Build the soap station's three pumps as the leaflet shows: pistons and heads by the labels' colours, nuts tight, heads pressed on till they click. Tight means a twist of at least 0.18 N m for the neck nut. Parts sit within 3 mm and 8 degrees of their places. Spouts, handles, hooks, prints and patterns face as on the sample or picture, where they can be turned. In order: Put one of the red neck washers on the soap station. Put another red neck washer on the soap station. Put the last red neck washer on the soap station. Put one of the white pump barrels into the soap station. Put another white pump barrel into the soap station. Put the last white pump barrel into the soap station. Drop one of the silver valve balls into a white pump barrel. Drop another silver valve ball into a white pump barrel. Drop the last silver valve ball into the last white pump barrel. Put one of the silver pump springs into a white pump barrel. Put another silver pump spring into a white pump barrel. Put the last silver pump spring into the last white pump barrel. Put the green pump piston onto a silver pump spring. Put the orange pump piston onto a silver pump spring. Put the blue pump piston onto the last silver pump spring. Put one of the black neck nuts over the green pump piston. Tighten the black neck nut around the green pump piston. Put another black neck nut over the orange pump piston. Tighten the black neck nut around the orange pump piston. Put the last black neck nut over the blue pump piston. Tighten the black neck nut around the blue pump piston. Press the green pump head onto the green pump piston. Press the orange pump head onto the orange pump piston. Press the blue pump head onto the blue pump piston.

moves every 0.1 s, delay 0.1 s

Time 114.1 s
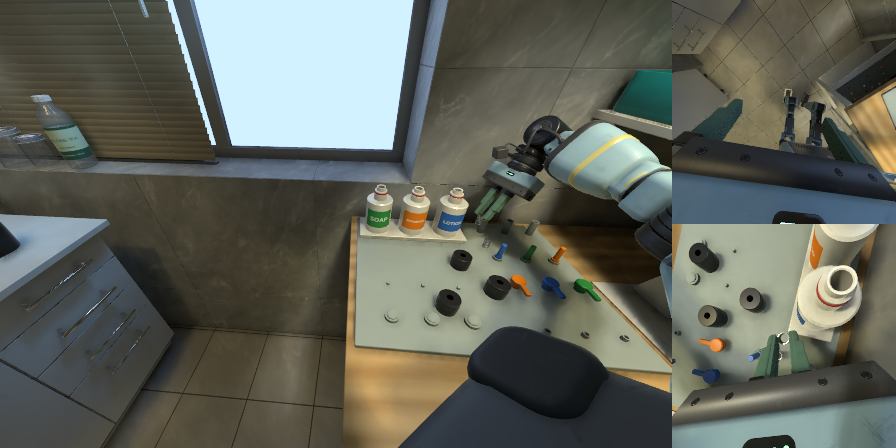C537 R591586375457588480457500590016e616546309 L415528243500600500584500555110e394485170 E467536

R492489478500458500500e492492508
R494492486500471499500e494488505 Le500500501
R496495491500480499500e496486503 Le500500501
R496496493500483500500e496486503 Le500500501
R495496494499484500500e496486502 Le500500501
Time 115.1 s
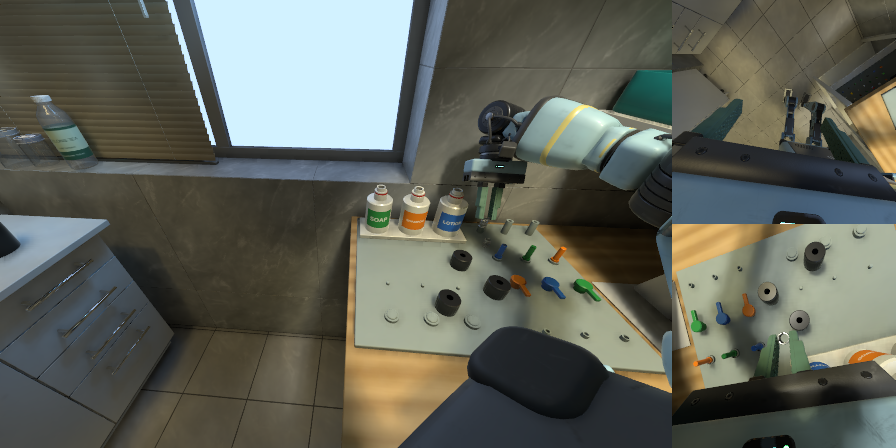C537 R583578362495588453400500510016e608533314 L415528243500600500584500555110e394485171 E467536

R482491503500470500500e480483510
R480489509500461500500e472481514
R479487513500454500500e470480513
R481486516500451500500
R482486518500450500500
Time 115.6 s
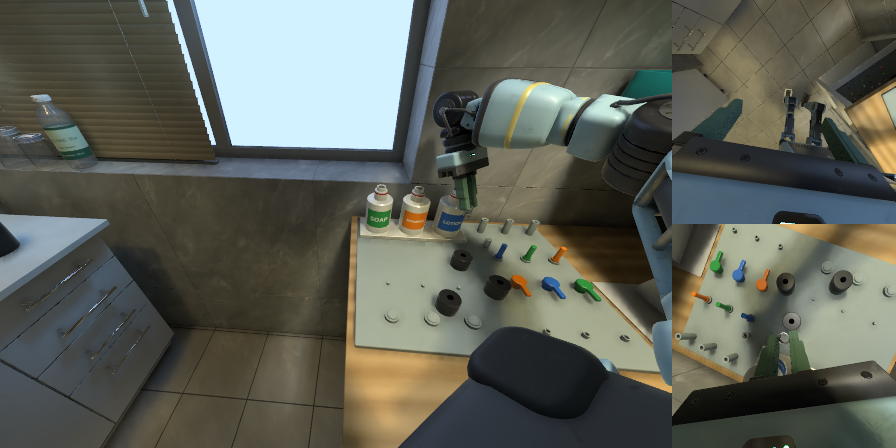C537 R572572366527588462418500442016e596523320 L415528243500600500584500555110e394485170 E467536

R483486520500450500500e486494505
R483486522500450500500e493502504
R483487522499450500500e497500501
R482487523499450500500
R481486523500450501500e505500498
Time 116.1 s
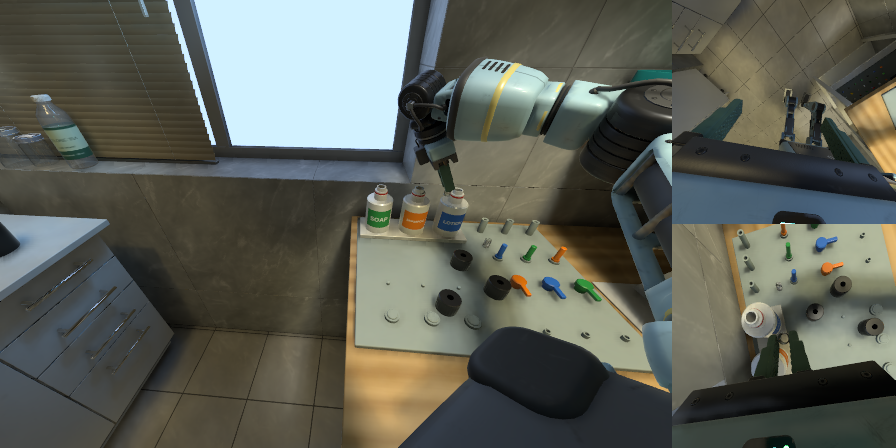C537 R564565376547588495490500401016e590520322 L415528243500600500584500555110e394485170 E467536

R481486522500451501500
R482488522500452500500
R484492519500459500500e511508497
R488500513500470500500e509511499
R494507507500482500500
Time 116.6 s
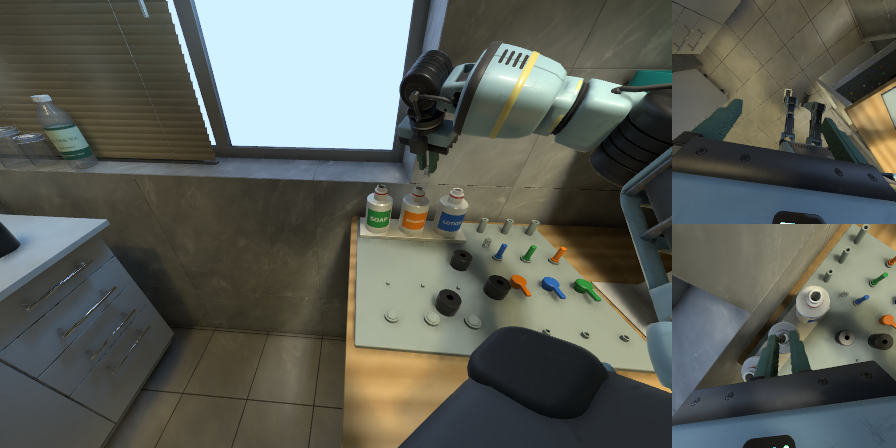C537 R553558389531588535574500433016e593521321 L415528243500600500584500555110e394485171 E467536

R497507503500492500500
hold
R500502500
hold
hold
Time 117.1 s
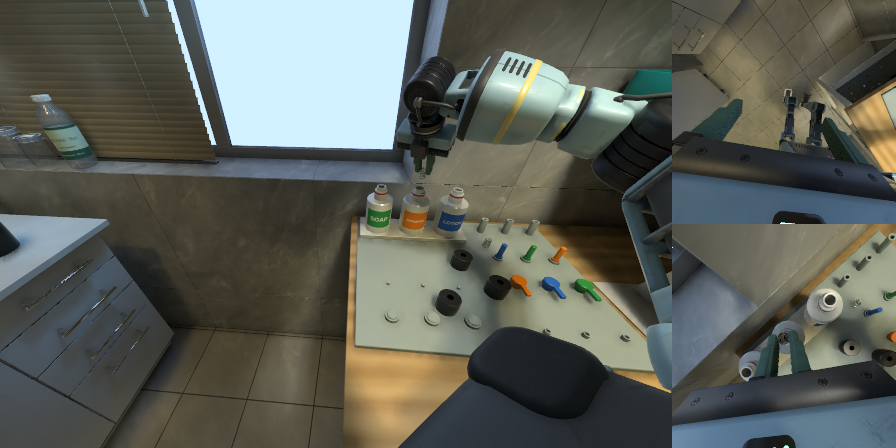C537 R552560390527588539582500442016e595523320 L415528243500600500584500555110e394485170 E467536

hold
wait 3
R500508501
R501516502
R501518501
R500515500
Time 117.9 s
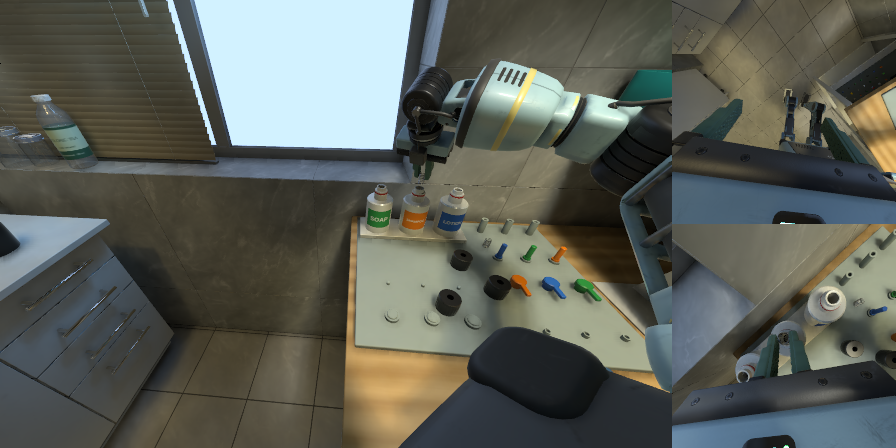C537 R552565391527588538581500442016e596524321 L415528243500600500584500555110e394485170 E467536

R500512500
R501509500
R501507500
R500506500500500500509
hold
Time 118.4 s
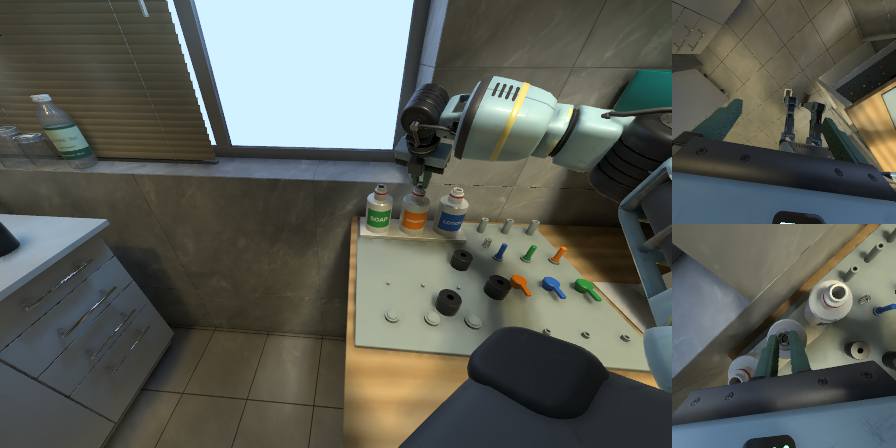C537 R552570391527588538582500442016e596527321 L415528243500600500584500555110e394485170 E467536

hold
hold
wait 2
R502491499499500501500
R505483498498500501503
R514482495497500502500
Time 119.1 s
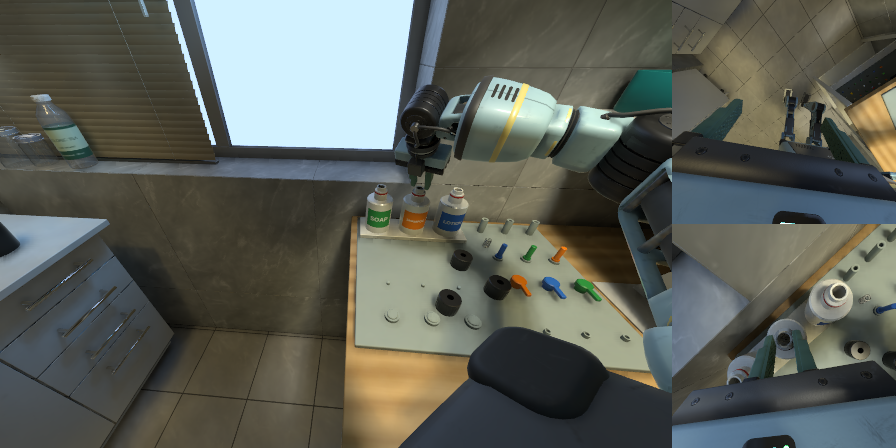C537 R553570391527589538582500442025e597527321 L415528243500600500584500555110e394485170 E467536

R523487492495500504500
R534492488492500506500
R543495485490500507500
R547501483489501507500
R546507482489501507500
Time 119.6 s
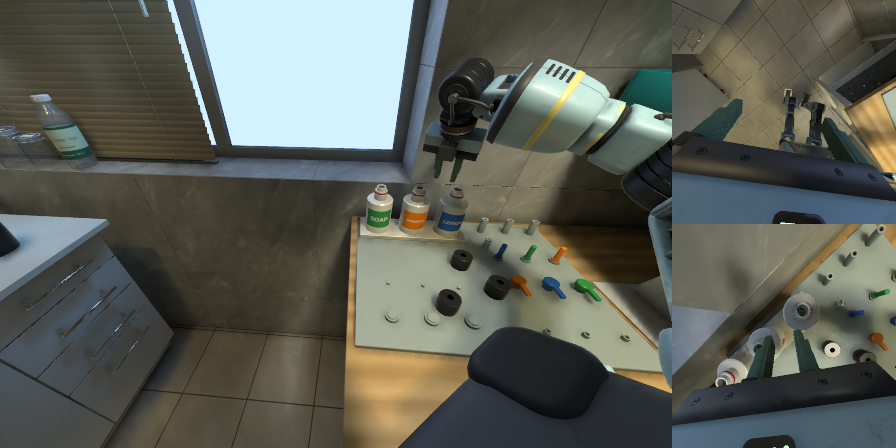C537 R567563385519594527582500442028e607529315 L415528243500600500584500555110e394485170 E467536

R544516483489500507500
R541524484490500507500
R537533486491500506500
R531539489492500505500
R524543491494501504500
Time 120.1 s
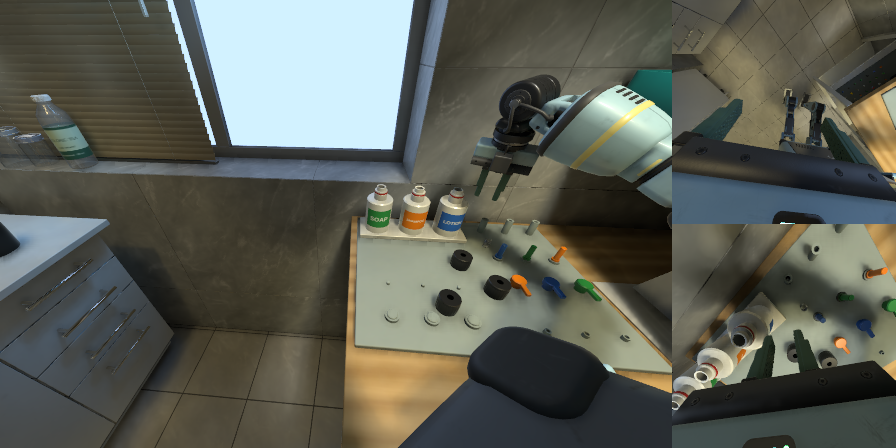C537 R590574376506599508582500442028e619539305 L415528243500600500584500555110e394485170 E467536

R519543492496501503500
R513535495497500502500
R508525497498500501500
R504516498499500501500
R502508499
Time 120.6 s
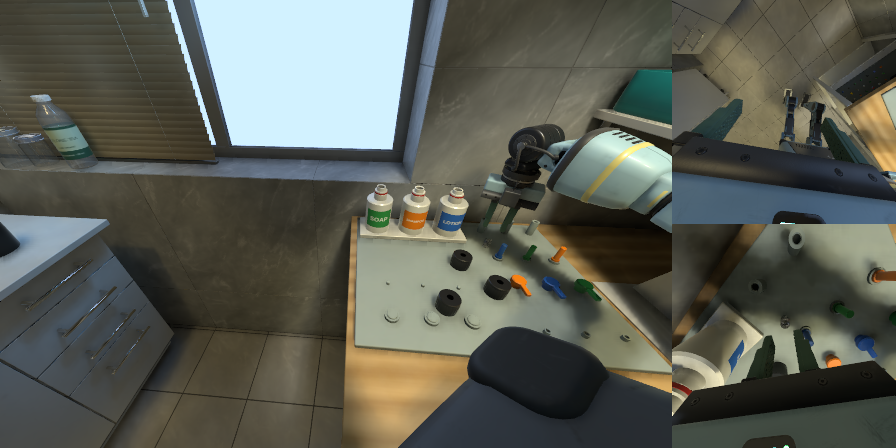C537 R600594373500600500581500442028e624545300 L415528243500600500584500555110e394485170 E467536

hold
hold
R500500500
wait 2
R500508501
R501517503
R501520503
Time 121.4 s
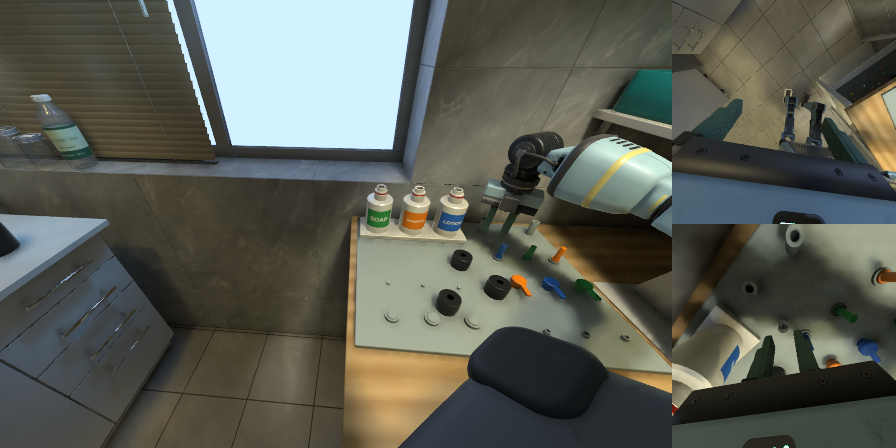C537 R600597373500600500581500442028e624545299 L415528243500600500584500555110e394485170 E467536

R500518501
R500512500
R500506500
R500503500
hold
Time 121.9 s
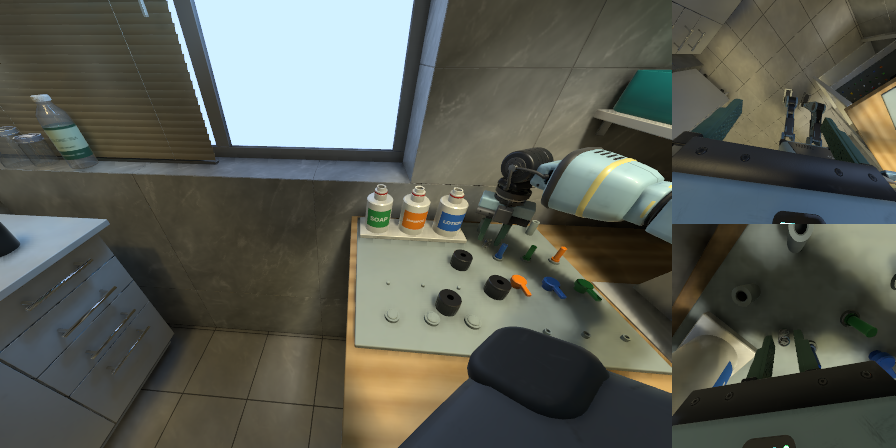C537 R601605373500600500581500442028e623546300 L415528243500600500584500555110e394485170 E467536

hold
hold
R500500500500500500497
hold
R500500500500500500497
hold
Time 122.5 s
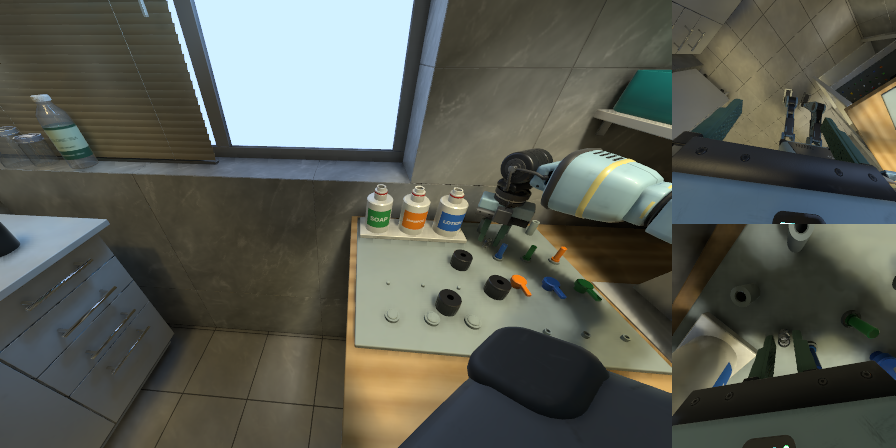C537 R601605373500600500581500442025e624546300 L415528243500600500584500555110e394485170 E467536

R500500500500500500497
hold
R500500500500500500497
hold
R500500500500500500497
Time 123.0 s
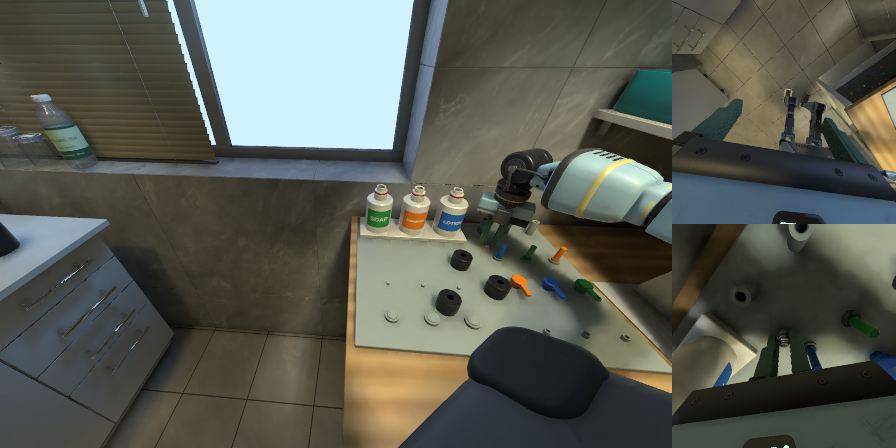C537 R601605373500600500581500442016e624546300 L415528243500600500584500555110e394485170 E467536

hold
R500500500500500500497
hold
R500495500
R500487500
R499475500500500500497
R498462501
R495453503
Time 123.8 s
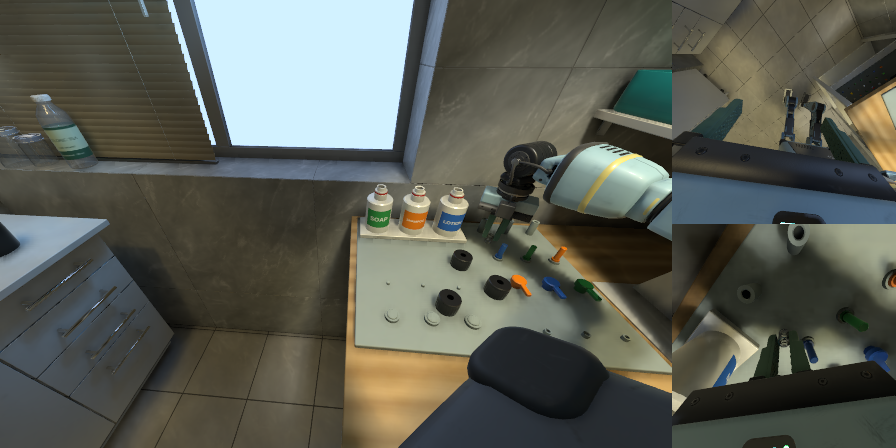C537 R601599373500600500581500442016e624545300 L415528243500600500584500555110e394485170 E467536

R492450505
R489454507
R486461509500500499500
R484469510
R483475511e484484514
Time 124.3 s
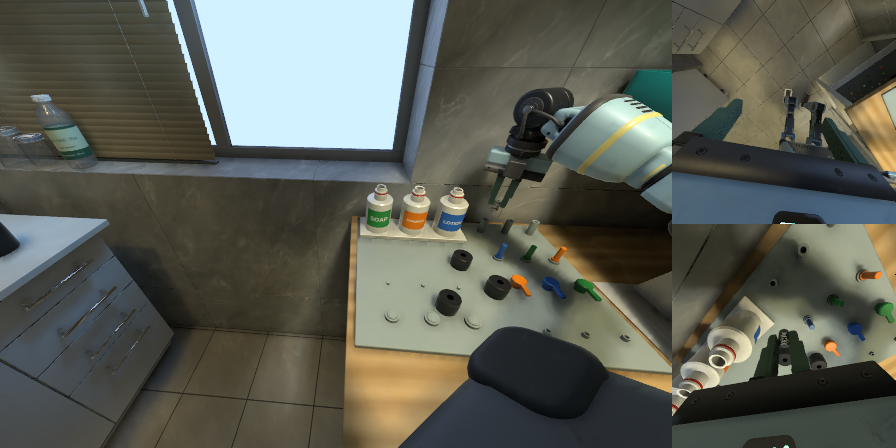C537 R596575376500600500581500442016e619540306 L415528243500600500584500555110e394485170 E467536

R478477514
R470477519
R467482519
R473489516
R483495511
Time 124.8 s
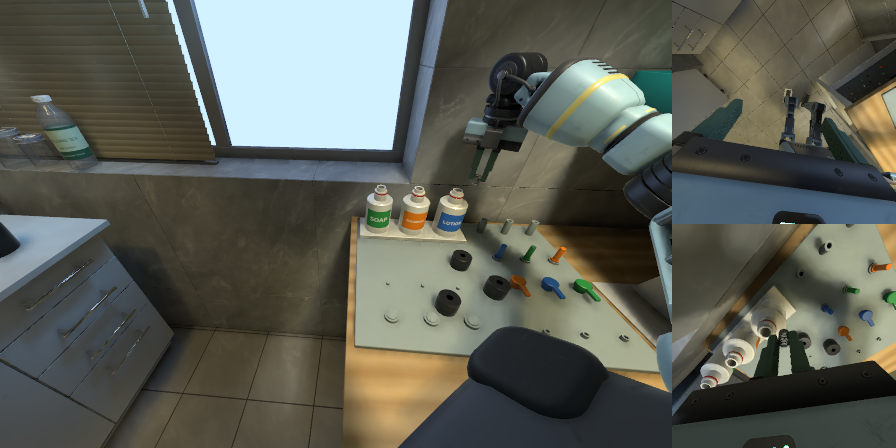C537 R582562385500600500581500442016e606531316 L415528243500600500584500555110e394485170 E467536

R491499506
R496500503
hold
hold
hold
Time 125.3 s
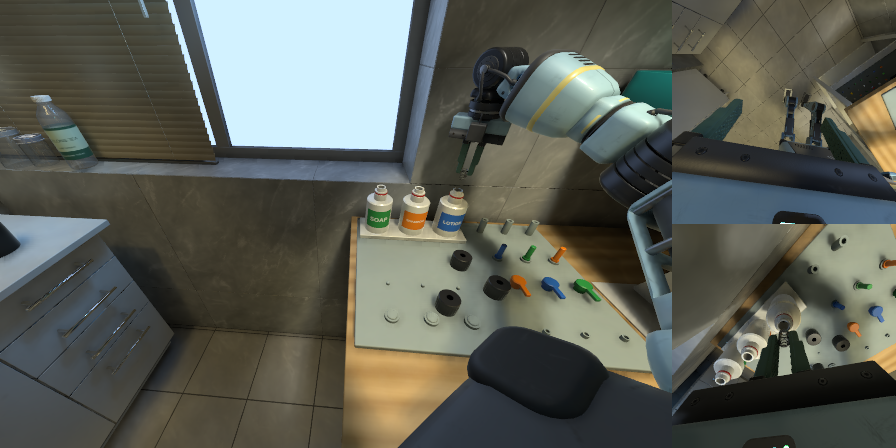C537 R577561388500600500581500442016e601529319 L415528243500600500584500555110e394485170 E467536

R500500500
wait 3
R499507500
R499514500
R500517499
R500515499
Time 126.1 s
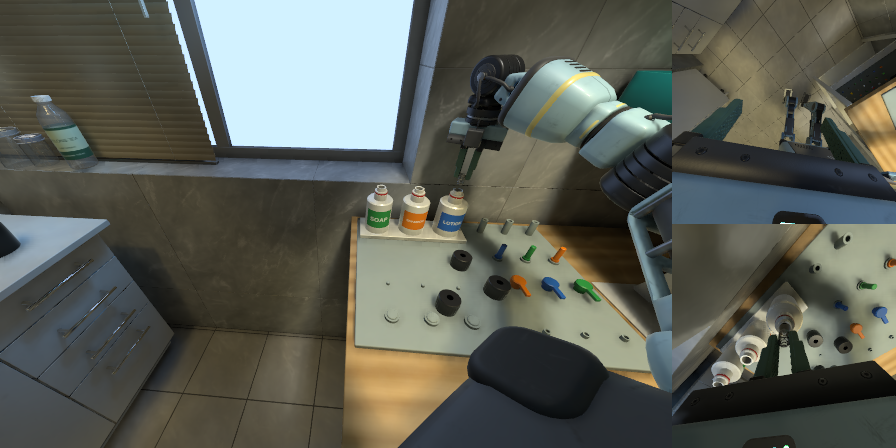C537 R577565388501600500581500442016e602530319 L415528243500600500584500555110e394485170 E467536

R500512500
R500510500
R500509500
R500508500
R500506500
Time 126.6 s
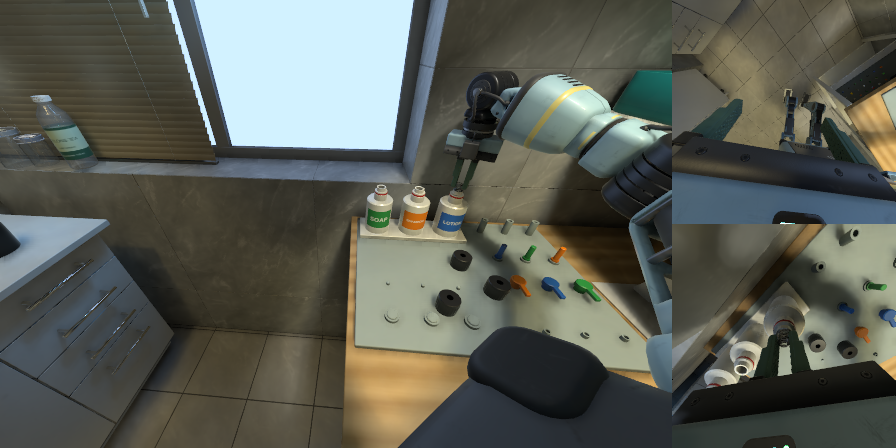C537 R577571388500600500581500442016e603533318 L415528243500600500584500555110e394485170 E467536

R500504500500500500510
hold
hold
hold
hold
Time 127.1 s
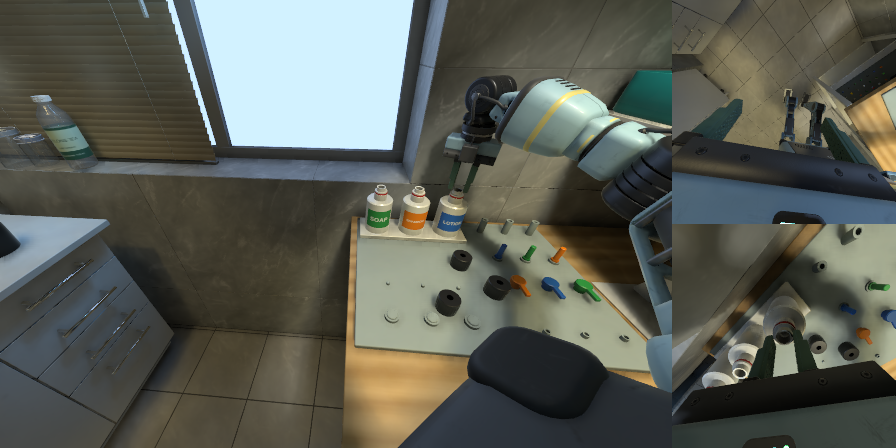C537 R577573388500600500581500442026e604534318 L415528243500600500584500555110e394485170 E467536

hold
R502490499
R504481498
R511484493
R520493487
R528504482
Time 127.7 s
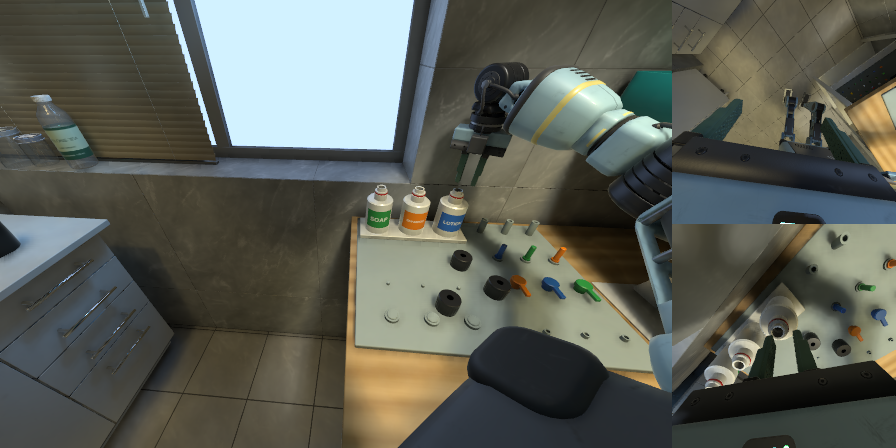C537 R580567386500600500581500442026e605532317 L415528243500600500584500555110e394485170 E467536

R533514480
R537520477
R539523475
R540524474499500501500
R540524474
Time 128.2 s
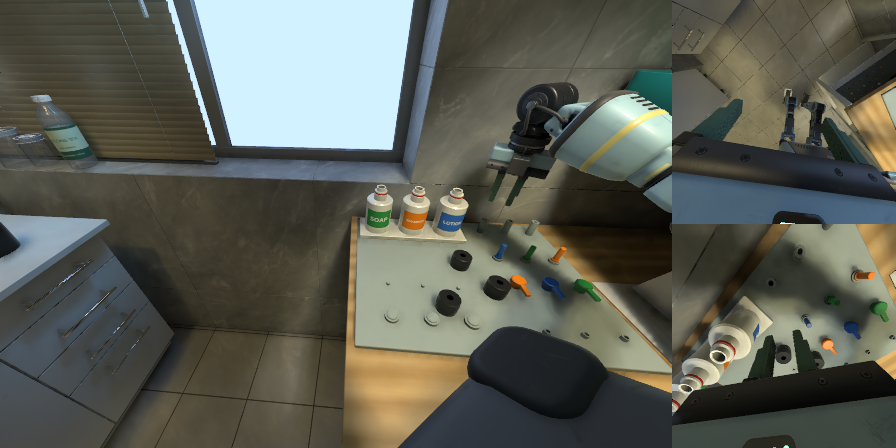C537 R599576374500600500581500442026e620541304 L415528243500600500584500555110e394485170 E467536

R540525475
R537524477e517518470
R529521481
R520517487
R511511493
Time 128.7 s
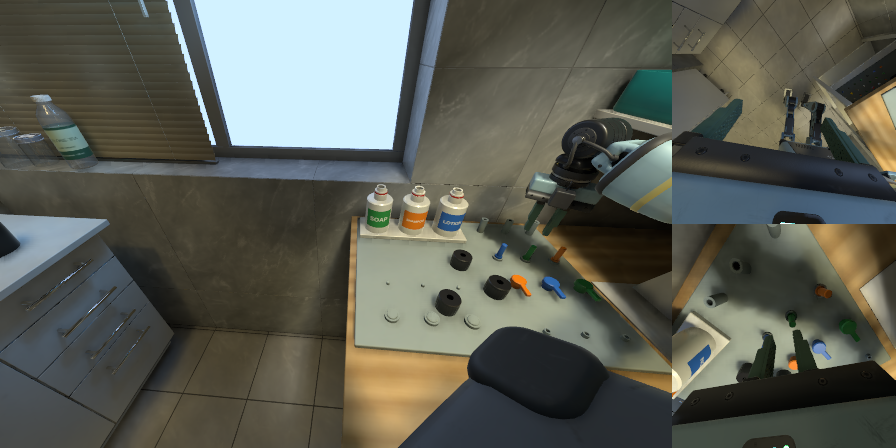C537 R618588361499600500581500442026e631550289 L415528243500600500584500555110e394485170 E467536

R504506497
R501502500
hold
R500500500
hold
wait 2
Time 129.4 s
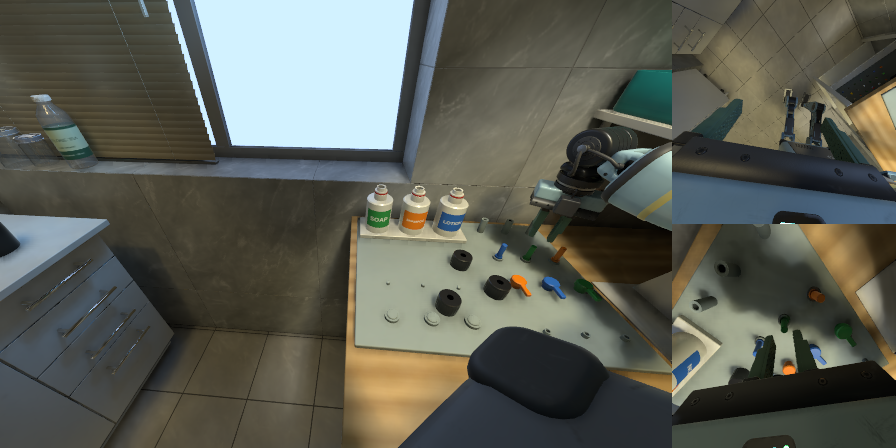C537 R620591360500600500581500442026e632551286 L415528243500600500584500555110e394485170 E467536

R500509500501500500500
R500518499
R500522499
R500520500
R500514500
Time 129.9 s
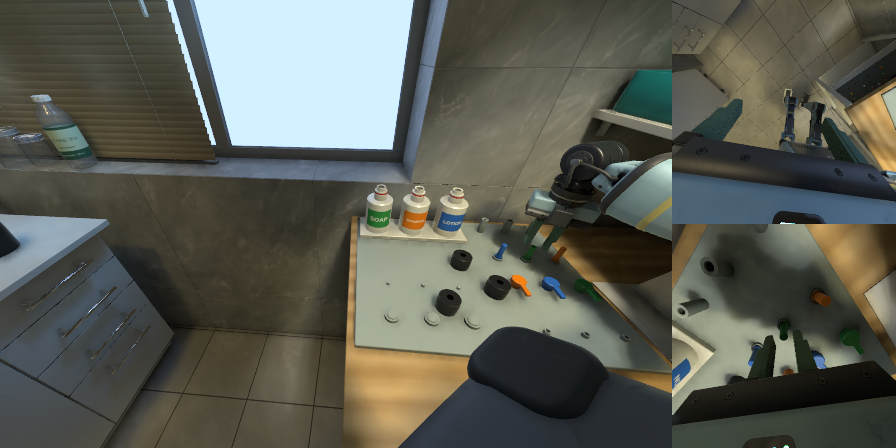C537 R620598360500600500581500442026e633551284 L415528243500600500584500555110e394485170 E467536

R500507500
hold
R500501500
hold
R500500500
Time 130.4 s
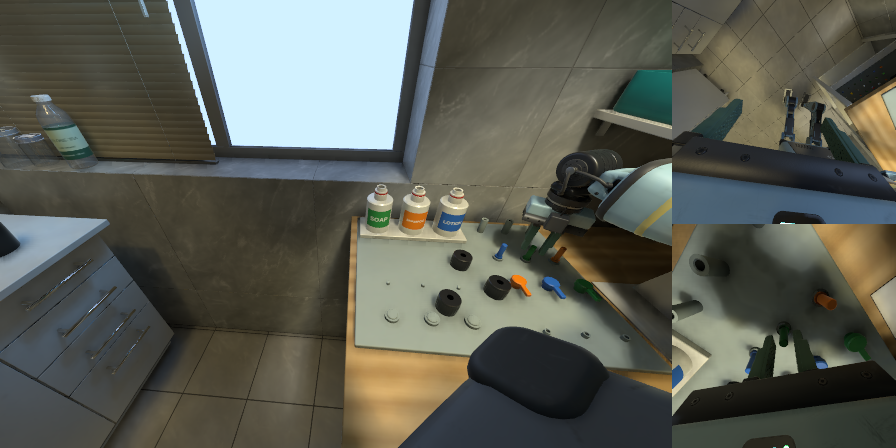C537 R620601360500600500581500442026e633551284 L415528243500600500584500555110e394485170 E467536

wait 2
R500500500500500500495
hold
R500500500500500500495
hold
R500500500500500500495
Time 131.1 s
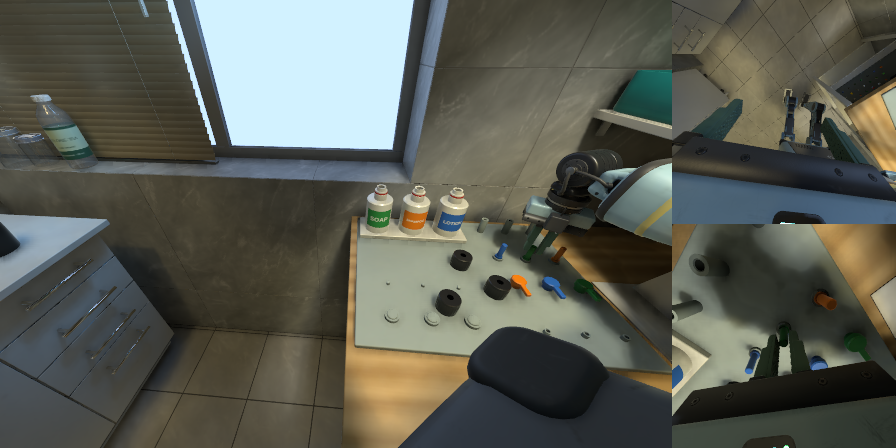C537 R620601360500600500581500442016e633551284 L415528243500600500584500555110e394485170 E467536

hold
R500500500500500500497
hold
hold
R500500500500500500497
R500495500e499503502
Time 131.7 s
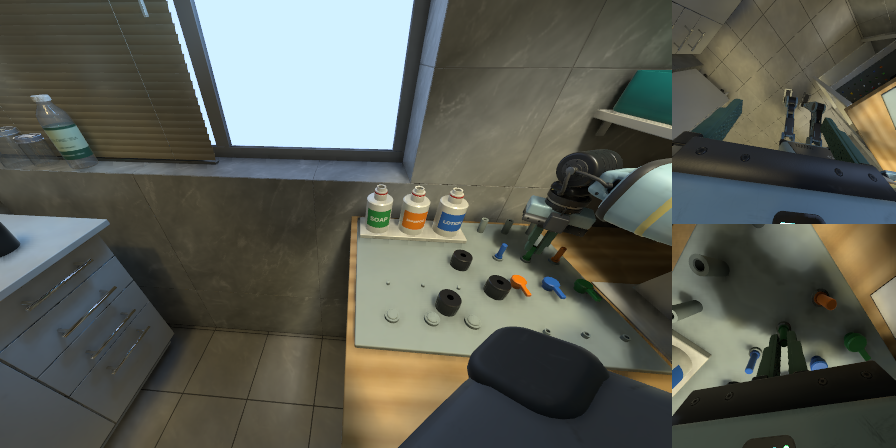C537 R620601360500600500581500442011e633551284 L415528243500600500584500555110e394485170 E467536

R499486500
R494475502
R486465505
R477464508
R470470510
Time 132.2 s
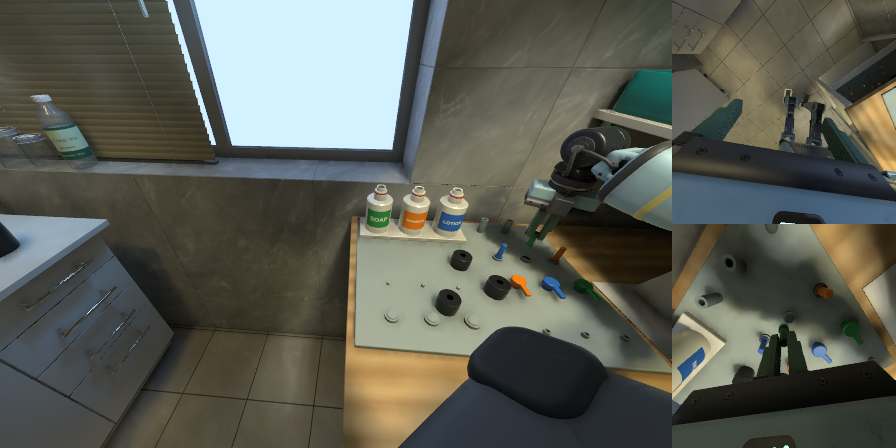C537 R616589361500600501581501442011e632550287 L415528243500600500584500555110e394485170 E467536

R464475512
R459475514
R456474515
R455475516
R454476516
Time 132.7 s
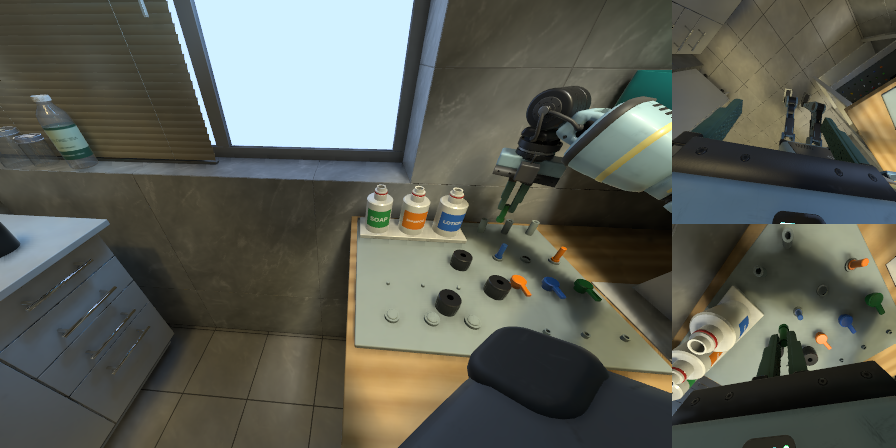C537 R595574369500600500581500442011e624543299 L415528243500600500584500555110e394485170 E467536

R454477516e473480526
R453479516
R452480517
R451484517
R451486517
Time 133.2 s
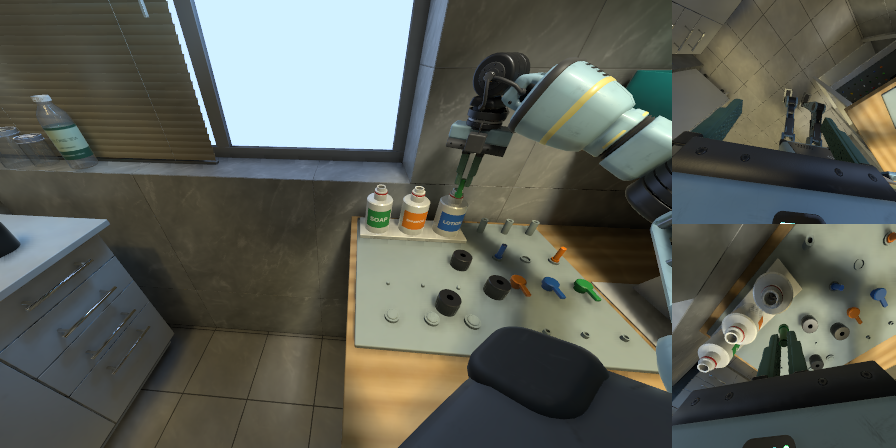C537 R569562378500600500581500442011e609533314 L415528243500600500584500555110e394485171 E467536

R450489517
R450491517
R450494518e454486517
R449497518
R455500515
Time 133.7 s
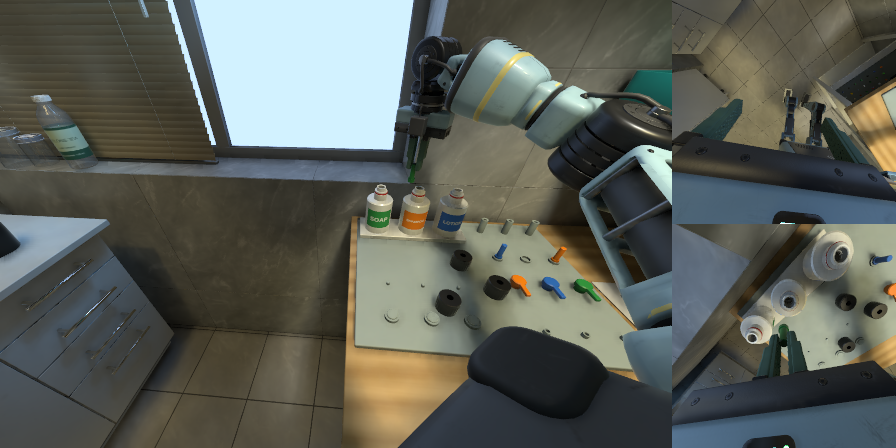C537 R541557388500600500581500442011e585525326 L415528243500600500584500555110e394485170 E467536

R466503512
R478502508
R488501504
R495500502
hold
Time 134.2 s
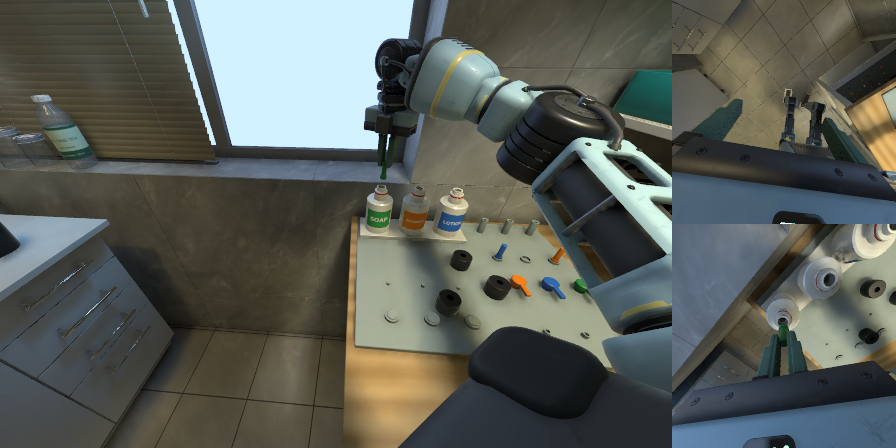C537 R527558392500600500581500442011e568523330 L415528243500600500584500555110e394485170 E467536

hold
hold
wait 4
R501509501500500499497
R501517501499500498497
R501518501499500499497
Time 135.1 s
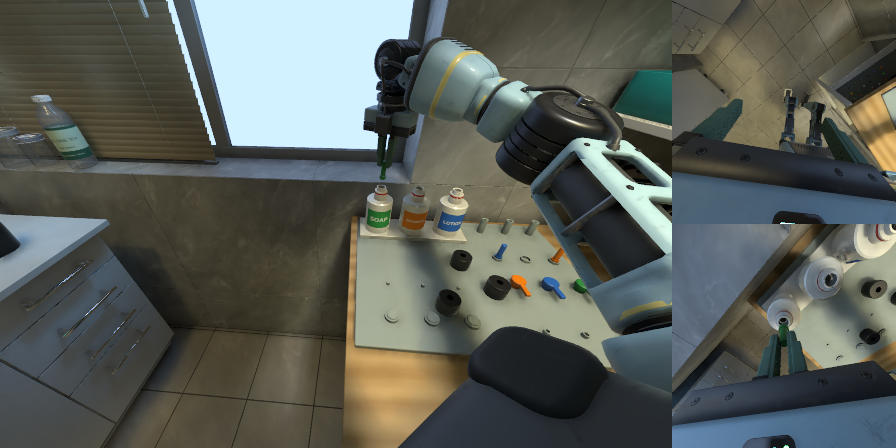C537 R527558392500600501581501442011e567524330 L415528243500600500584500555110e394485170 E467536

R500515501500500500497
R500513500500500500497
R500511499
R500510500500500500504
R500509500
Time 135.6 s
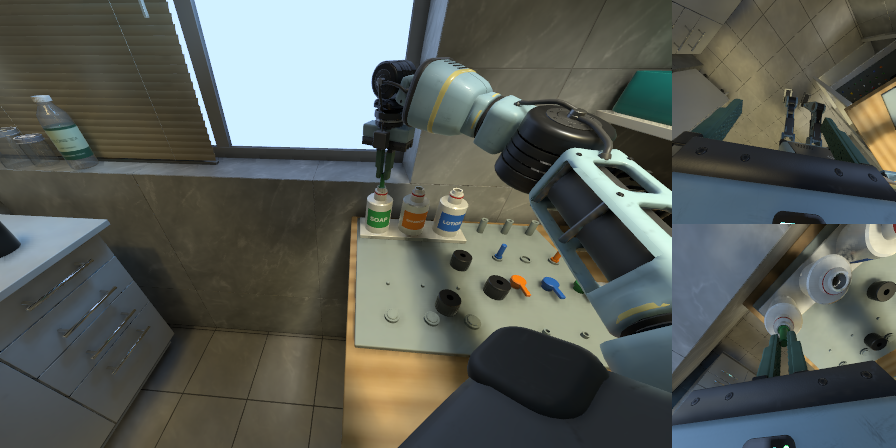C537 R527567393501600500581499442011e569528331 L415528243500600500584500555110e394485171 E467536

hold
hold
R500503500
R500501500499500499510
hold
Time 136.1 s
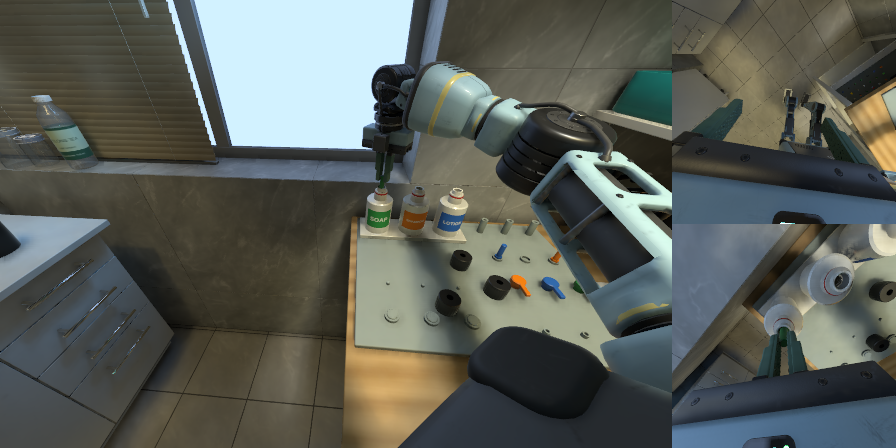C537 R527568393501600500581499442012e569528331 L415528243500600500584500555110e394485171 E467536

hold
hold
R500498500
R500490500
R501481500
R507475498501501500500
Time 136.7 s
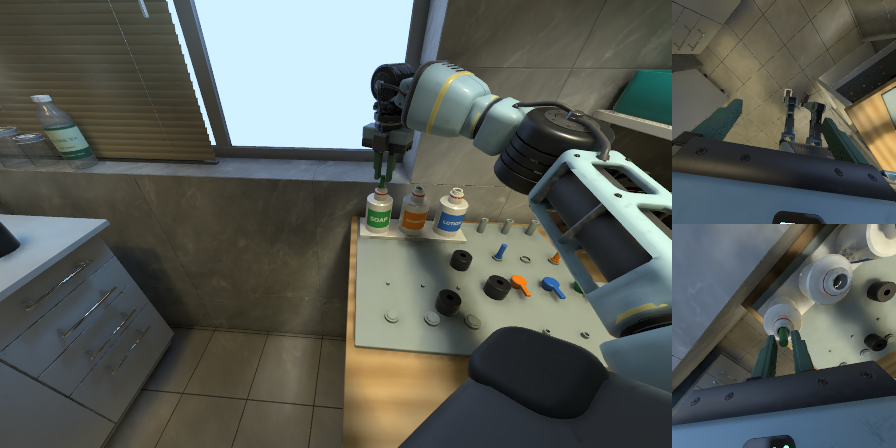C537 R527566393502600499581498442021e568527330 L415528243500600500584500555110e394485170 E467536

R515475495501502499503
R526485492502503499500
R535499490503504498500
R543508488504506497500
R546510486504507497500e548507484
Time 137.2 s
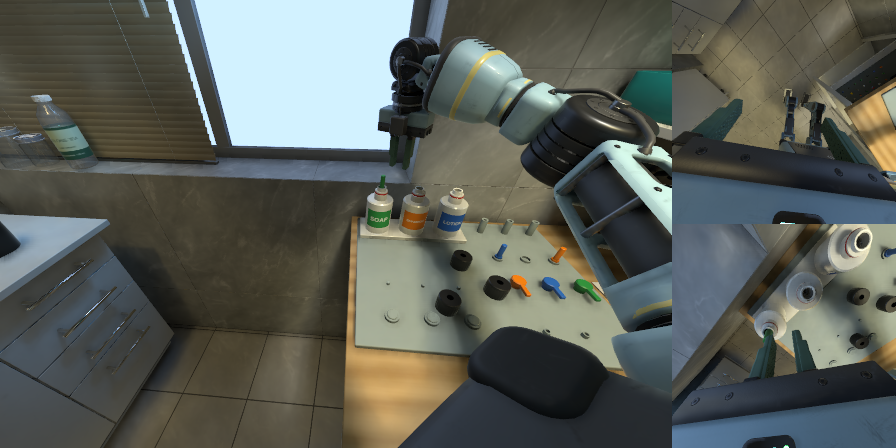C537 R538558389504600503579499438024e579525328 L415528243500600500584500555110e394485171 E467536

R548511486504507497500
R548512486503506496500
R548512486503506496500
R548512485503506496500
R548512485503507496500
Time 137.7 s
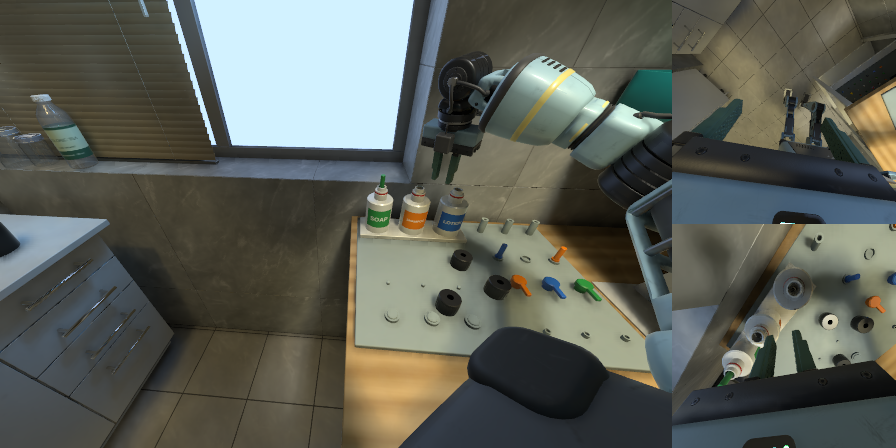C537 R564564382511599510570499429024e603531318 L415528243500600500584500555110e394485170 E467536

R548512486503507496500
R548513486504506496500
R548513486504506496500
R548514485503506496500
R547515485502506496500
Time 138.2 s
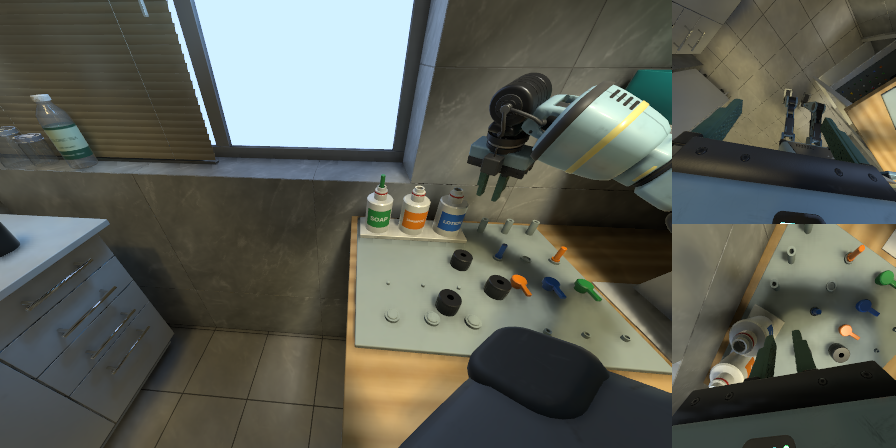C537 R588570374519597514562500422024e620540304 L415528243500600500584500555110e394485170 E467536

R547515486503507496500
R547515486503507496500
R547516486503506495500
R547517485502506495500
R545518486502506496500
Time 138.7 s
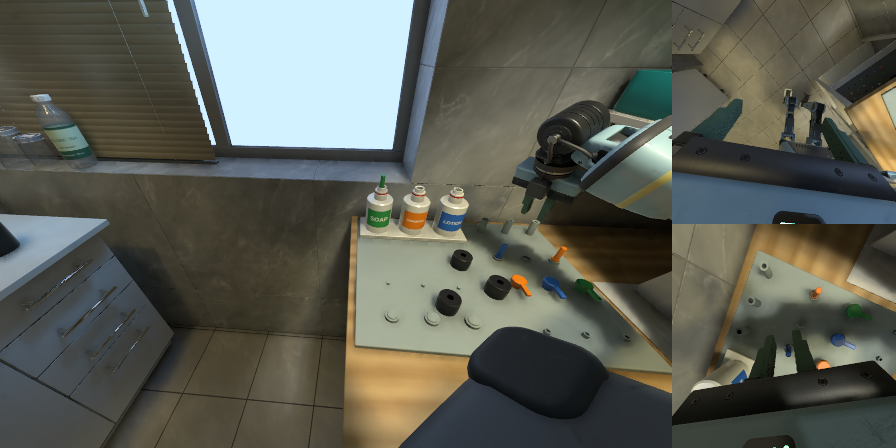C537 R617579365529594517551500414024e631549289 L415528243500600500584500555110e394485170 E467536

R542519487502506496500
R533516490502505497500e507509480
R523512493501503498500e504507487
R512507496501501498500e502504493
R506503498e501503496
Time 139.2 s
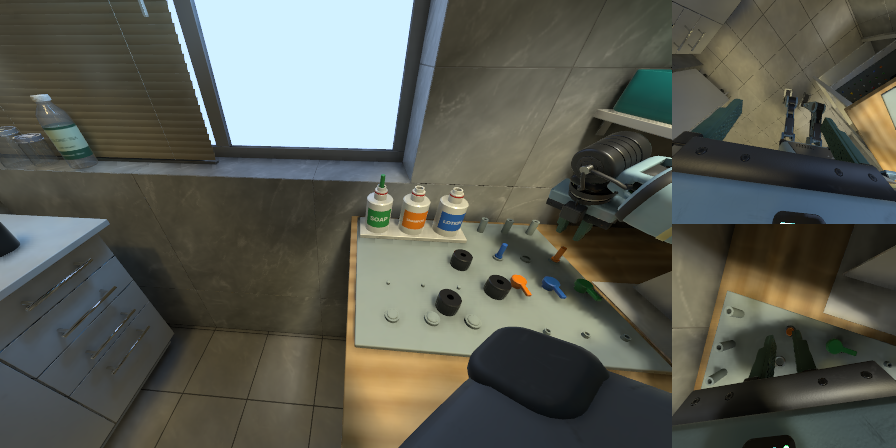C537 R636588359536592517542500409024e635554277 L415528243500600500584500555110e394485170 E467536

hold
R500501500500501500500
hold
R500500500
hold
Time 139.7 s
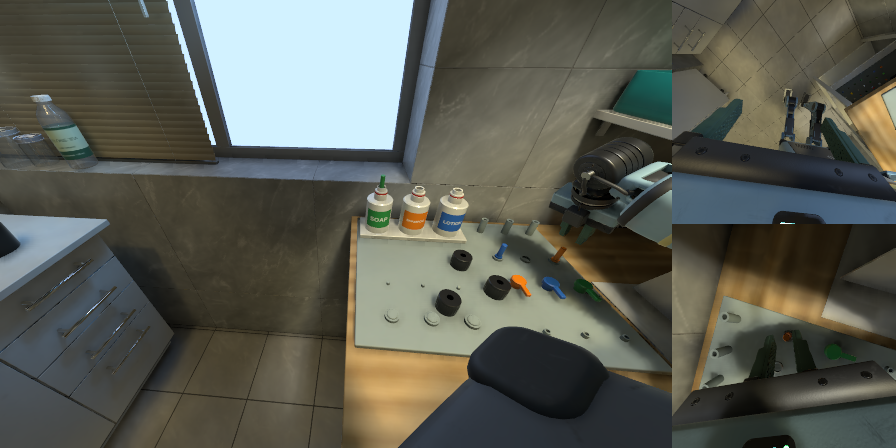C537 R638589359538591517542500409024e635555276 L415528243500600500584500555110e394485170 E467536

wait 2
R499510500
R499519499500500501500
R500522499
R500520499
R499514500
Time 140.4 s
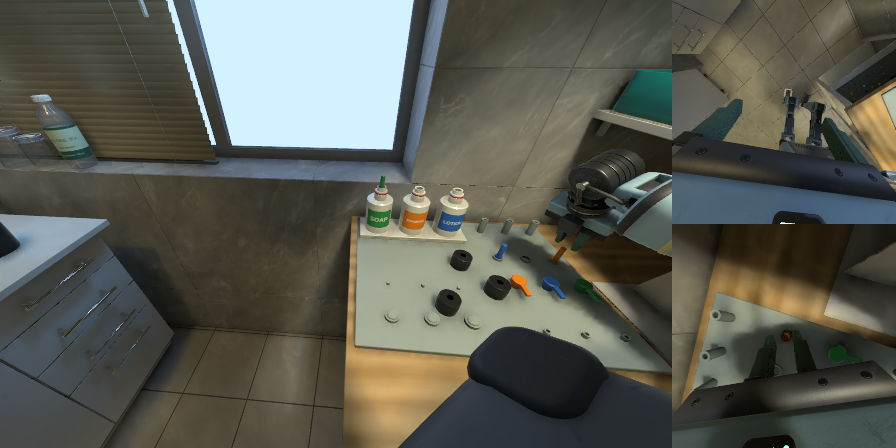C537 R638596358537591517542500409024e636555275 L415528243500600500584500555110e394485170 E467536

R499508500
hold
hold
hold
R500500500500500500495
hold
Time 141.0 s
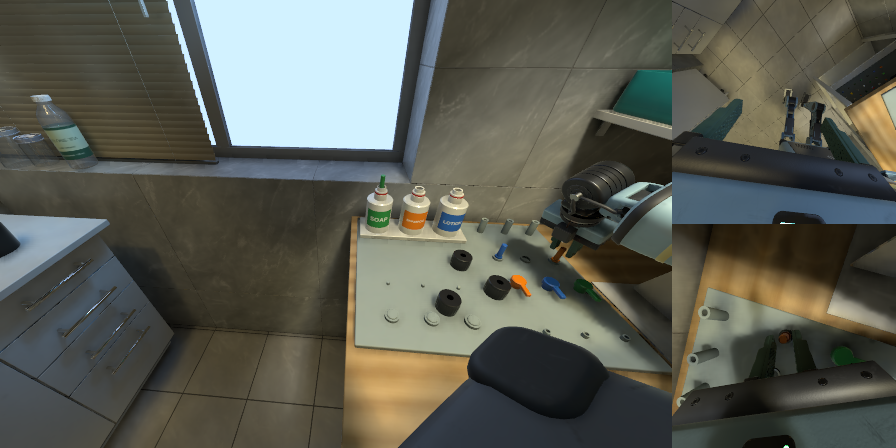C537 R638600358537591517542500409024e636555274 L415528243500600500584500555110e394485170 E467536

hold
R500500500500500500495
hold
R500500500500500500496
hold
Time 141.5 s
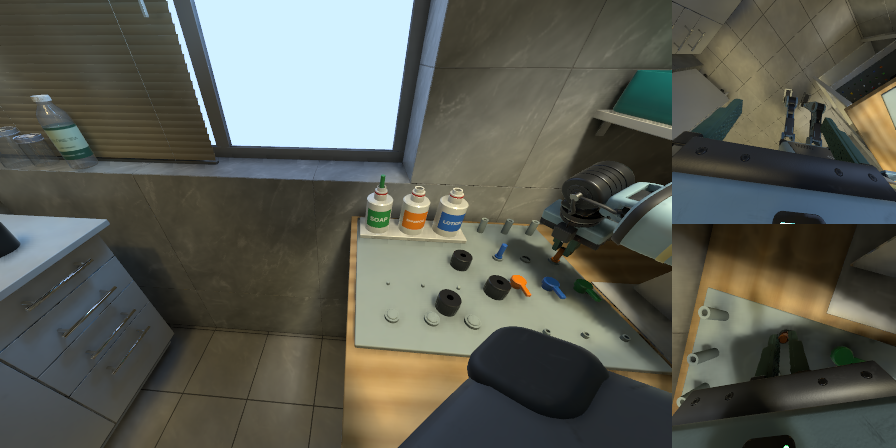C537 R638600358537591517542500409014e636555274 L415528243500600500584500555110e394485170 E467536

R500500500500500500497
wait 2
R500495500e499503502
R500487500500500500497e499503502
R497475502500499500500e499500503
R492462503500498500500e498495508
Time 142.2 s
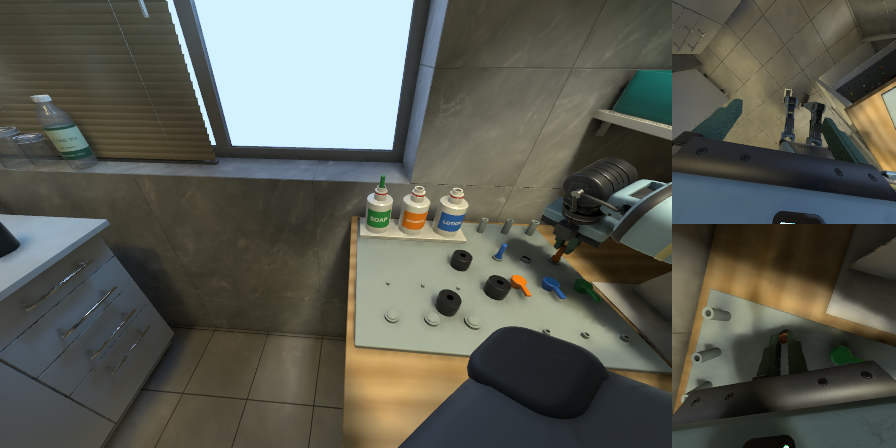C537 R638597358537591517542500409011e636555275 L415528243500600500584500555110e394485170 E467536

R484458506500497500500e496493514
R475463510499496500500
R468470513499495500500
R465478513500494500500
R462481514500493500500
